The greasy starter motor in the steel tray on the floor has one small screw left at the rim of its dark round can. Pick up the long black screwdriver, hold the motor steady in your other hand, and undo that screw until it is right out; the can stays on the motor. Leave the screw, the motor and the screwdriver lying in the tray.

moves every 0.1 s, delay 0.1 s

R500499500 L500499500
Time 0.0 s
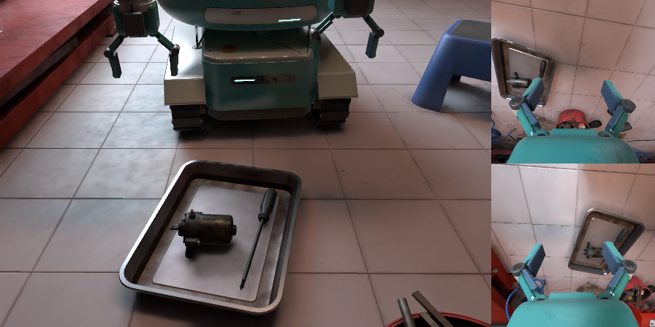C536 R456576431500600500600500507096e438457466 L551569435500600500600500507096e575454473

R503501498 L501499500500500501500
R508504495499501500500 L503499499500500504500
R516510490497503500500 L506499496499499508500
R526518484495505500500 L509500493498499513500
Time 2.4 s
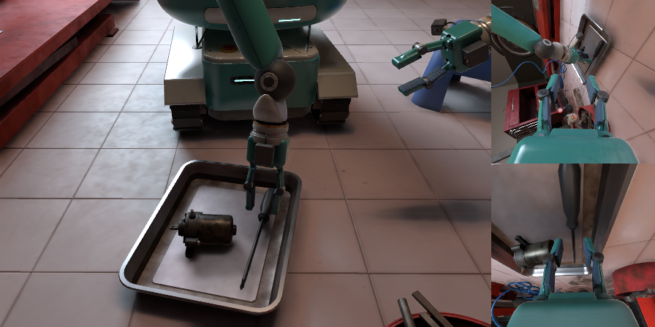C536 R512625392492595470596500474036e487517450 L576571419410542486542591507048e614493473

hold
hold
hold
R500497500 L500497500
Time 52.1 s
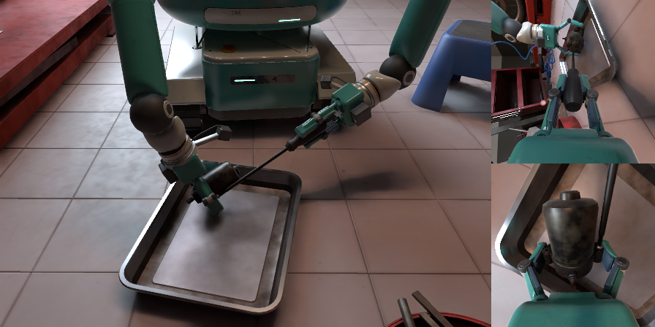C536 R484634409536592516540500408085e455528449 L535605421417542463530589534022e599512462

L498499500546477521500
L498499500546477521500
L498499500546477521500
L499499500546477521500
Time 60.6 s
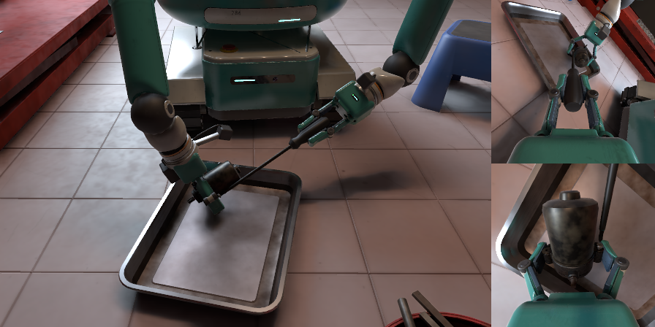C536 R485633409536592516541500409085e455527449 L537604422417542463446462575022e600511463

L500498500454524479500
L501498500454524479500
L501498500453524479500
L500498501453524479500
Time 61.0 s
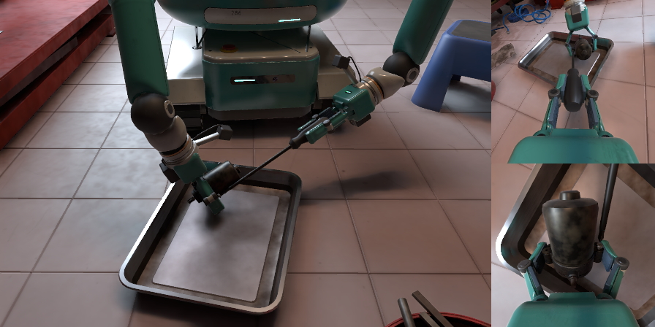C536 R485633409536592516541500409085e455527449 L537604422417542463477534591022e600511463

L499498500454524478500
L500498500454523478500
L500498500453524479500
L500498501453524479500
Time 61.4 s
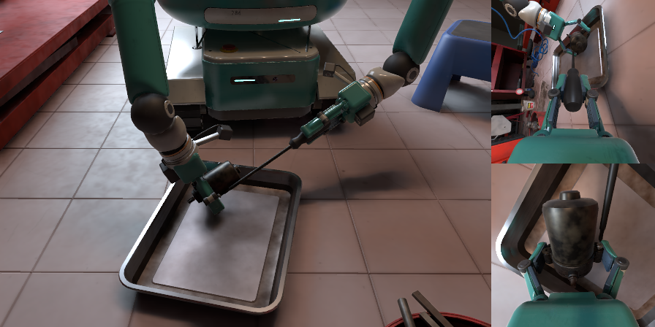C536 R485633409536592516541500409085e455527449 L537604422418543463523585547022e600511463

L500498500454524479500
L500498500454523479500
L500498500454523479500
L500499501456523479500
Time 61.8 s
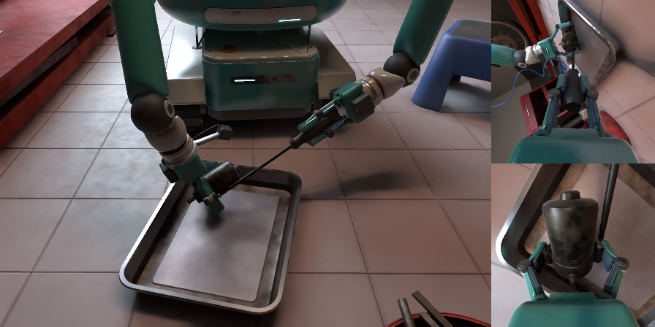C536 R485633409536592516541500409085e455527449 L537604422417542463553580473022e600511463

L500499500466518484500
L498499499478511490500
L497499499489505495500
L497499499
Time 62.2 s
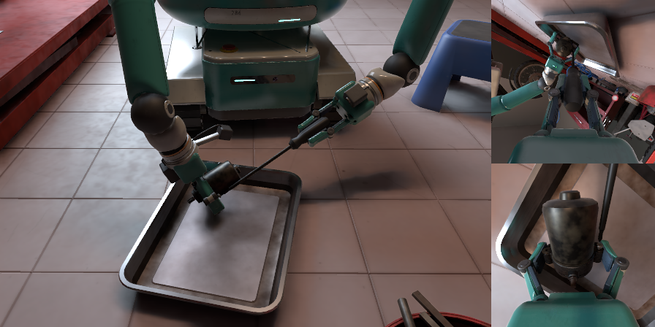C536 R485633409536592516541500409085e455527449 L537604422417542463554541427022e600511463

L497500498
L496500498
hold
L498499500
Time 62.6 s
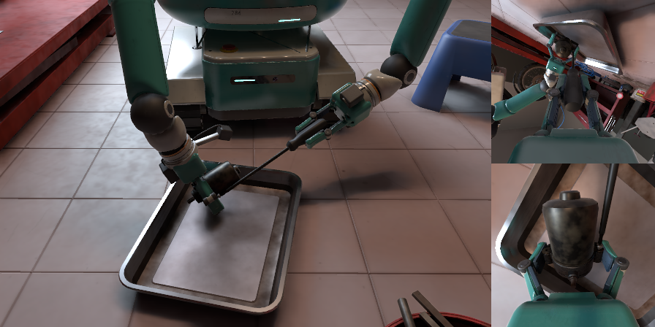C536 R485633409536592516540500409085e455528449 L535605421417542463554538425022e599512462

hold
hold
L499499500518491509500
L499499500537481517500
L498499500545477521500
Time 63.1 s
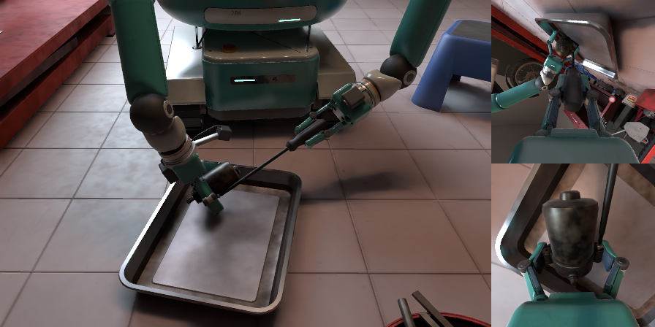C536 R485633409536592516540500408085e455528449 L535605421417542463556555438022e599512462

L498499500545477521500
L499499500545477521500
L499499500546476521500
L499499500546476521500
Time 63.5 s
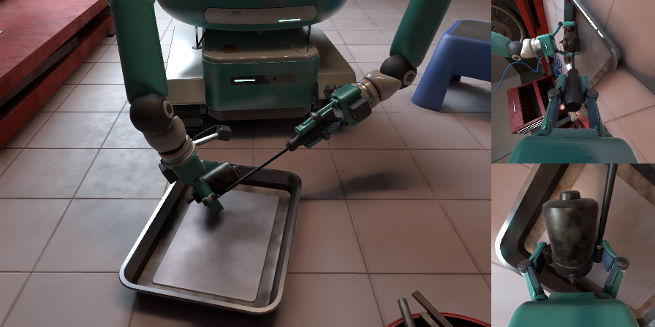C536 R484633409536592516540500408085e455528449 L535605422417542463543590506022e599512462

L499499500546476521500
L499499500546476521500
L499499500546476521500
L499499499546477521500
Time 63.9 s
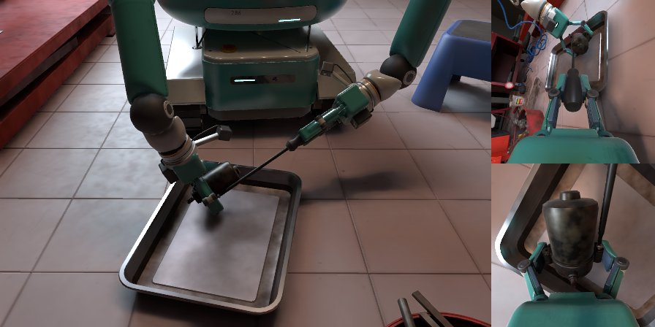C536 R485634409536592516540500408085e455528449 L535605422417542463503570572022e599512462

L499499499546477521500
L498499500545476521500
L498499501545476521500
L499499500546477521500
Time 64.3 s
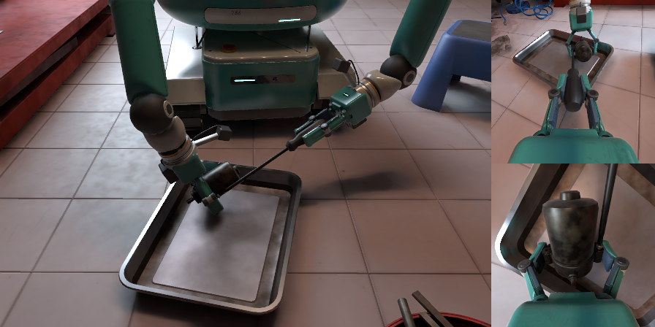C536 R484633409536592516540500408085e455528449 L535605422417542462461506592022e599512462

L499499500546477521500
L499499500546476521500
L498499500546476521500
L499499500546477521500
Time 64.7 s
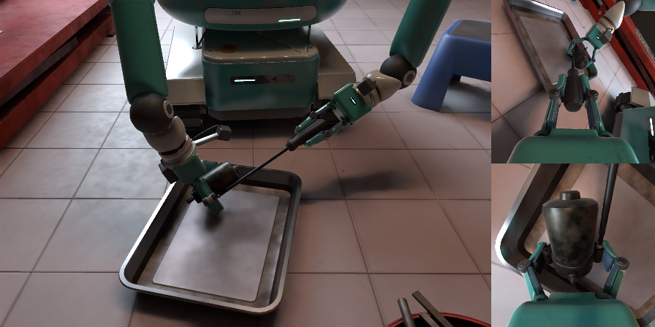C536 R484633409536592516540500408085e455528449 L535605422417542462444438555022e599512462

L499499500546477521500
L499499500546477521500
L498499500546477521500
L498499500546477521500
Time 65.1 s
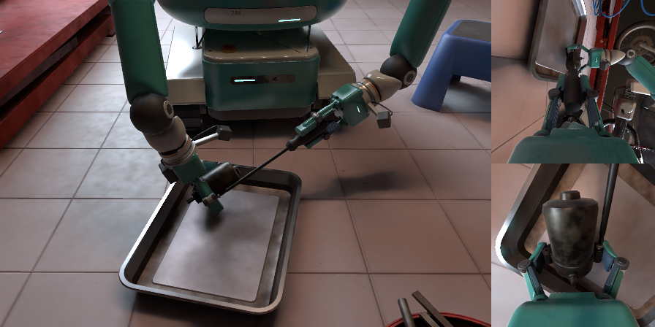C536 R485634409536592516540500408085e455528449 L535605421417542462461409484022e599512462

L499498500542479519500
L503497502521490509500
L506495504496502498500
L505495503474513488500
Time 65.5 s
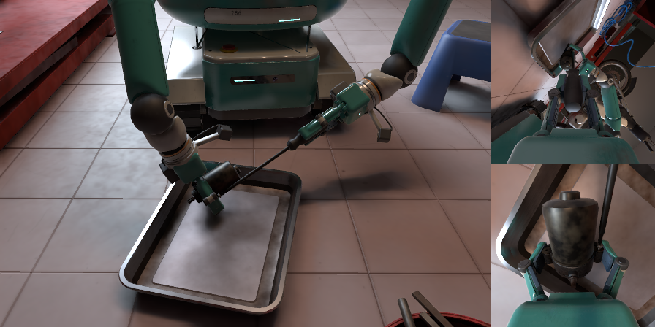C536 R485633409536592516541500409085e455528449 L536605422417542463486420441022e599512462

L502497501460520482500
L500498500455523480500
L500498500454524479500
L500498500454524478500
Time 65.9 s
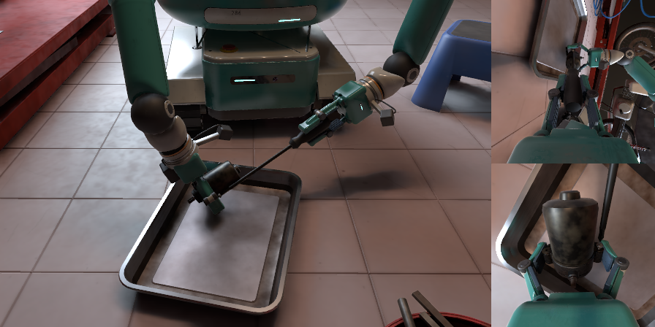C536 R485633409536592516541500409085e455527449 L537604422417542463454411501022e600511463

L500498500454524479500
L500498500454524479500
L500499500453523479500
L500498500453523479500
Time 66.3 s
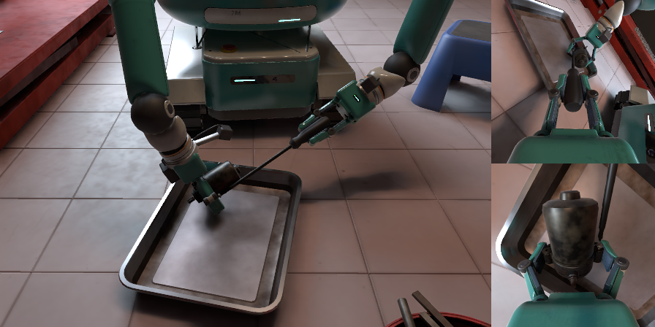C536 R485633409536592516541500409085e455527449 L537604422417543463445453569022e600511463

L500498501454524479500
L500498500454524479500
L500498500453524479500
L500498500453524479500
